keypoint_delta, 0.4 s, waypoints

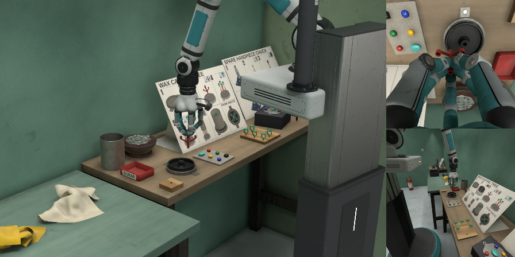R -12 728 1932, 2 100 -1, -100 2 9, 3, tips 0 -10 146, 10 -3 145, 6 8 145, -5 8 146, -9 -3 144. Base. Camera 865, 0 35 94, 100 -1 0

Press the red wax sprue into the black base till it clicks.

R474526473495500500504500500t500512493i486505491m492488491r510485488l513504491 B500500500
